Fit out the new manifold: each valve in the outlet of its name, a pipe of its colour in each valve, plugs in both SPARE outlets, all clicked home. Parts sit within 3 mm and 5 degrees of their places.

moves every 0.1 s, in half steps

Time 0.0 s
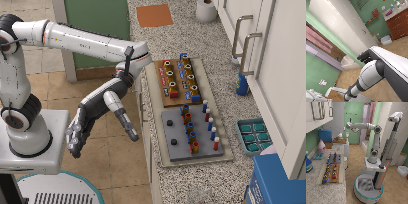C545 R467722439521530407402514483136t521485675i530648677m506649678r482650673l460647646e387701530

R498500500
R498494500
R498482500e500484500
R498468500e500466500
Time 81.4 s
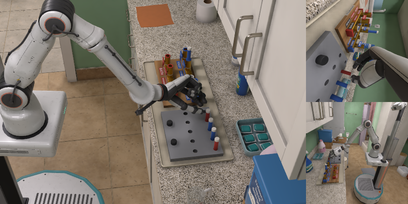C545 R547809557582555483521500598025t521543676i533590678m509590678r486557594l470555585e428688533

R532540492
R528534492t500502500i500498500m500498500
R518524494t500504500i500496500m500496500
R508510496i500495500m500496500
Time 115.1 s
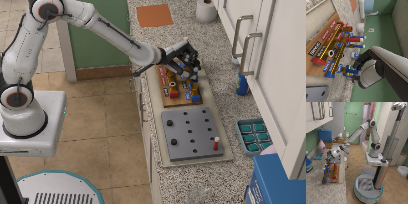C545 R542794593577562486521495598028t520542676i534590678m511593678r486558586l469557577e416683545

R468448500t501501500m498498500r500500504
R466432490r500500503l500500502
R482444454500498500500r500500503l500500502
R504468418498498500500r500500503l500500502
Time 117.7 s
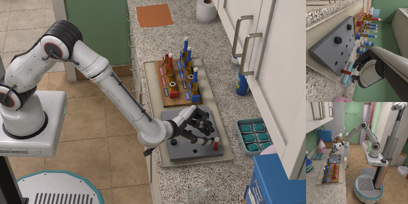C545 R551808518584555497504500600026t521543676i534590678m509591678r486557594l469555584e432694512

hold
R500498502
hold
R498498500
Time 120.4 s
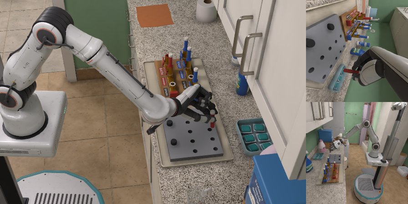C545 R553793533584555496504500600007t521551676i534580678m509580677r486557587l470557578e424687521

R466446588500498500500r500501496l500501497
R464452588500498502500
R464456590r499501496l500501497
R462458594
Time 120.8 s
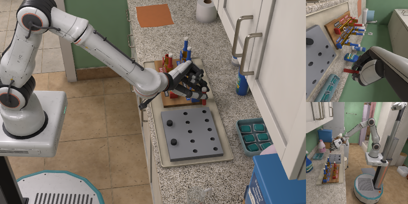C545 R546782553583556496504500600007t521551676i533580678m509579677r486558583l470558575e412680529

R460462594t504523492r499501497l500501498
R460466596
R461468598502498502500r500502499
R461472598
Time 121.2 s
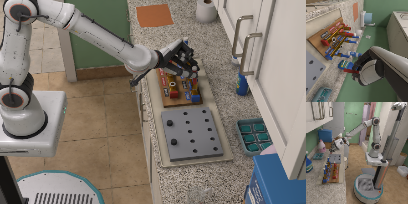C545 R538775574583556496504500600007t521551676i533580678m509579677r486559580l469559573e401676535

R459478596
R459482598
R460484596
R459490598500498502500
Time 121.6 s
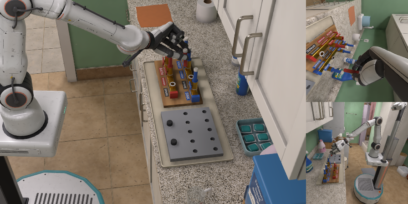C545 R529771595582557496504500600007t521551676i533580678m508579677r486560580l469559573e395675538

R459496598
R461502596
R464512586502498500500
R468518578
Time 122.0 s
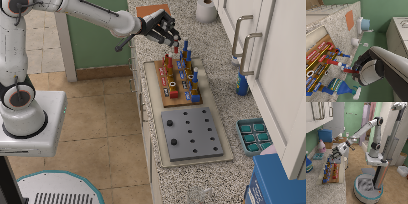C545 R521772616582558496504501600007t521551676i533580678m508579677r486560580l469559573e395675542

R470528572502498500500
R474542560
R478552550
R484558536
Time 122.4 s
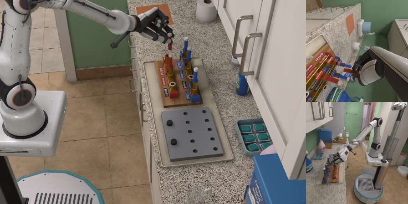C545 R516781630581558496504501600007t521551676i533580678m508579677r486560580l469559573e400677549

R490556520
R496540506502500500500
R498518498
R498506498
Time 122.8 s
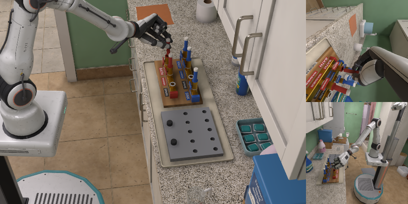C545 R515790633582558497504500600007t521551676i533580678m508579677r486560580l469559573e404680554

R498500498
hold
hold
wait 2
R498498496t505523492i498487495m500491496r499501499
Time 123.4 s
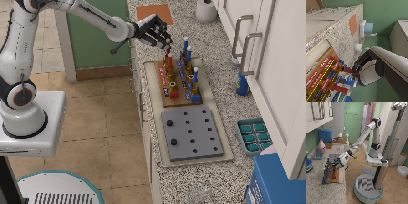C545 R515790633582558497504500600007t521551676i533580678m509579677r486560580l469559573e404680554

hold
R500498496
Rt504517494i497489496m499493497r500501499l500500499
Rt504516495i497490496m499494497
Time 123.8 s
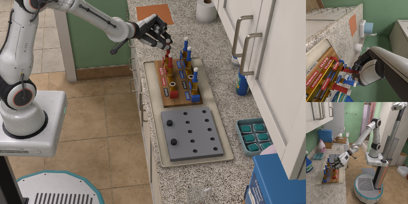C545 R515790633581558497504500600008t521551676i533580678m509580677r486561579l469559572e404680554

hold
hold
hold
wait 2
R498500498500500502500
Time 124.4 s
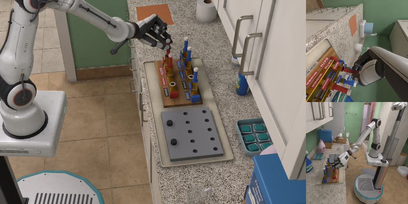C545 R515790633581558497504500600008t521551676i533581678m509579677r486561579l468559572e404680554

R496504498500500504500
R498510498
R498514498
R498510498502500500500
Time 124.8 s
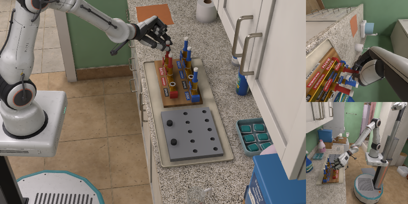C545 R515793633580559497504500600008t521551676i533581678m509579677r486561579l468559572e405680554

hold
hold
hold
R502506498502500504500t504524491i498485494m499491496r500500501l501500501
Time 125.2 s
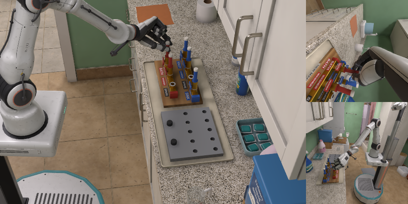C545 R515793633580560497504499600008t521551676i533581678m509579677r486561579l468559572e406680554

R504514496502500508500t505529489i497483493m499489495
R502522494i497483493m499488495
R500524494t505529489i496482493r500500499
R496530492500500502500t506531488i496482493m500487494
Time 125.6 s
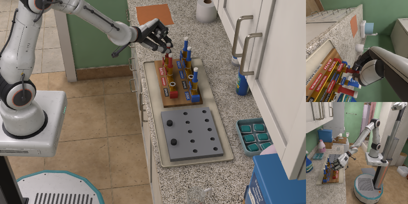C545 R515796633579561499504498600007t520551676i533580678m508579677r486561580l469559573e408681555

R496540490t507535486i496480492m500485493
R498540490t507539483m499482491
Rt508541481i496479491m499481490
R500522494i496479491
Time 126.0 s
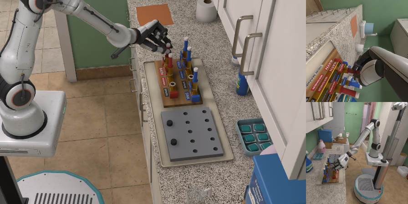C545 R515797633579561499504497600006t517552675i532580678m509579678r486561579l469559573e409682556

R502506496
R502494498
R500488498
R500486498
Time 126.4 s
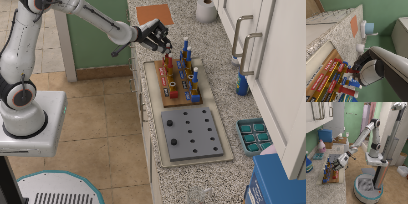C545 R515796633577563498504499600006t519552675i534580678m511579678r486561579l469559573e407681555

hold
hold
R500492500t503521493i498489496m498490495
R500494500t499500500i499500500m500499500
Rt500499500i500501500m500501500
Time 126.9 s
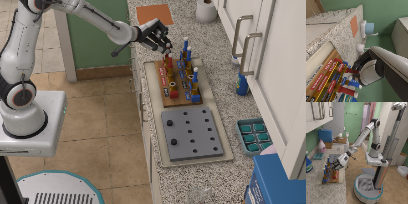C545 R515796633578563498504499600009t520550676i534582678m511580678r486561579l469559573e407681555

Rt500499500i500502500m500502500
Rt499499499m500502499
Rt499499499i500502499m500503499
Rt500493500i499507500m500509500r500497504l501498503
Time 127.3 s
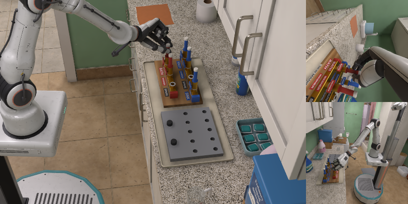C545 R515795633578563498504498600015t520547675i534584678m511583677r486561580l469559573e407681555

Rt501492500m499508500r500495505l501497505
Rt501496501r500498508l501497508
R496500498t501500501m499501500r500499505
Rr500500504l501500505
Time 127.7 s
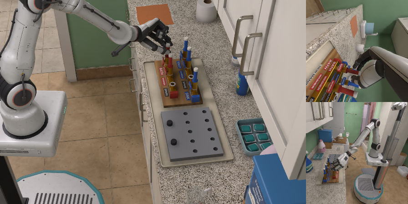C545 R515795633578563498504499600027t521542677i533590678m509590678r486557588l469556581e407681555

Rr500500503
Rr500500503l500500503
Rr500500503
R492492498r500500503
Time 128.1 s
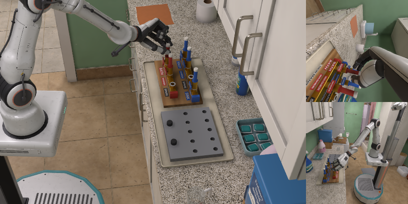C545 R515795633578563498504499600026t521543677i533590678m509590678r486557592l469556584e407681555

R482478498
R468460490502502502500l501500500
R456446478506506504500
R458444460510514510500t500498500i500502500m500502500
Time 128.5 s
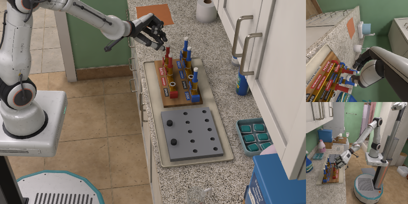C545 R507786630577564498507495600026t521543677i533590678m509590678r486557594l470556584e399677550

R470462440514522516500
R486478426516526518500
R498490422516528520500
R506496420516530520500
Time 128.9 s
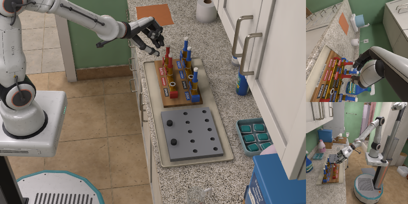C545 R504783615566575493527486595030t521541677i533592678m509592678r486557594l470556584e390674540

R510504422514530518500
R516508422514530518500
R518512422514530518500
R520516420512530516500
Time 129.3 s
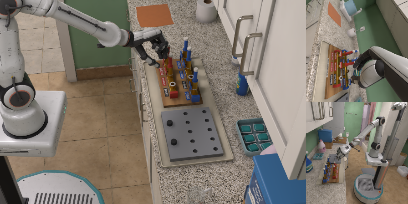C545 R506786599553584489549481585030t521541677i533592678m509592678r486557594l470556584e387674537

R520518422512530516500
R522516422512530516500
R522518420512532516500
R520518422512532516500
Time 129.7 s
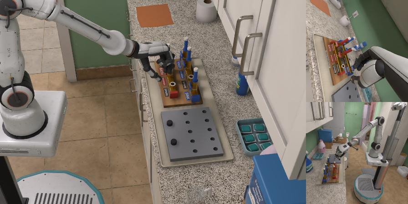C545 R510791584539591487569480570030t521541677i533592678m509592678r486557594l470556584e389674537

R518518424510532516500
R518518424510532514500
R518518424510532514500
R516516424510532514500
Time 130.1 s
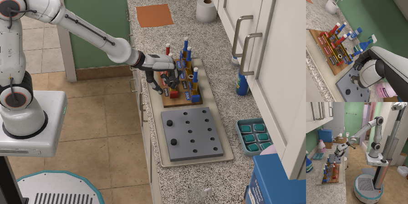C545 R513796569525596488586484549030t521541677i533592678m509592678r486557594l470556584e392674536

R514516424510534512500
R512512434508528510500
R508506450506520506500
R506502466502514504500
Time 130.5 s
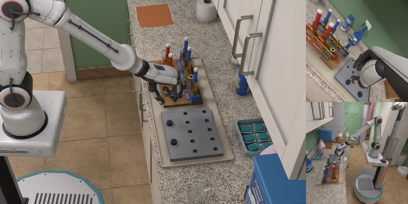C545 R514800558516598490594487532030t521541677i533592678m509592678r486557594l470556584e395675535

R504502470500512502500
R504502472500512502500
R502504474502512502500
R504506466502518502500
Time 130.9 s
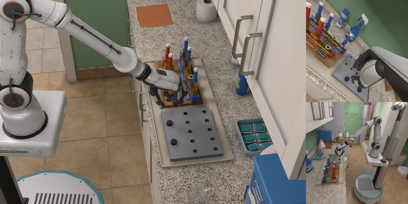C545 R515801553513599491597490523030t521541677i533592678m509592678r486557594l470556584e397675535

R506512448504528504500
R510516438506534506500
R508518436506536506500
R508516434506536504500
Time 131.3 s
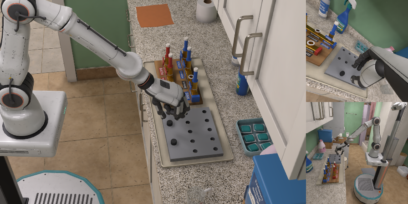C545 R517806541506600495600494499030t521541677i533592678m509592678r486557594l470556584e401676534

R508518434506536504500
R508520436506536504500
R506524438506536504500
R506524446504534504500
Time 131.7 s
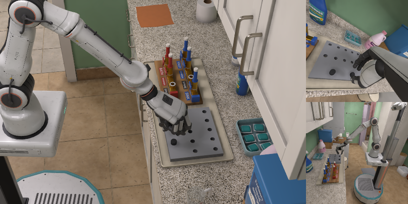C545 R518811527502600499596498472030t521541677i533592678m509592678r486557594l470556584e407678533

R504524458502526504500
R502520474500516502500
R500514490
R498506500
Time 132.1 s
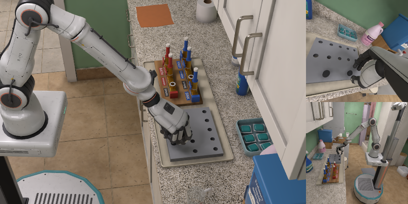C545 R519815523500600500593500463030t521541677i533592678m509592678r486557594l470556584e411680532

R498502502
hold
hold
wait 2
R498496500
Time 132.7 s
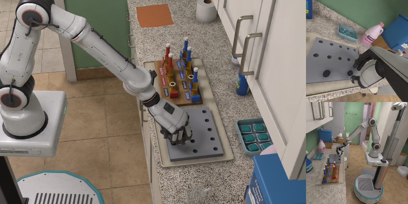C545 R519815523500600500593500463030t521541677i533592678m509592678r486557594l470556584e412680532

hold
hold
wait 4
R500510504
R502522508t501503500i500498500m500498500
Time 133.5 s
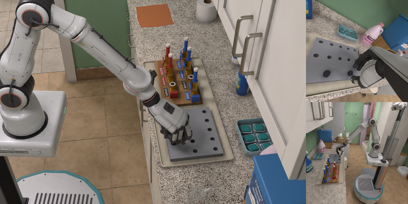C545 R519816523500600500593500463030t521541677i533592678m509592678r486557594l470556584e412680532

R504528508t501505499i500497499m500499500
R502526508t500503500i500497500m500499500
R500518506t500504500i500495500m500495500
R498510502t500503500
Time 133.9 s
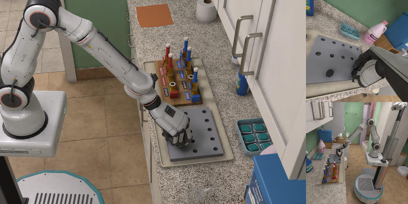C545 R520822525500600500593500463022t521545677i533588678m509590678r486557594l470556584e417682533

Rt500504500i500495500m500495500
Rt500499500i500495500m500495500
Rt500500499i500499500m499500500
R498500500t500507498i500498499m499498499r500500499l500500499
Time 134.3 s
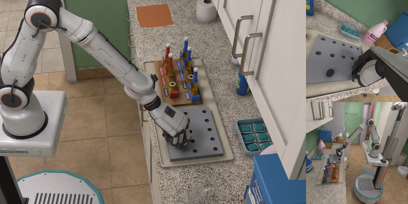C545 R520822525500600500593500463018t521545677i534583678m509585678r486557594l470556584e417682533

Rt501514496i499497498m500497498r500500496l500500496
Rt501516496i499494498m500494497l501500496
R498494498t501514496r500500496l501501496
R498480498i499493498m500493497r500500496l501501496
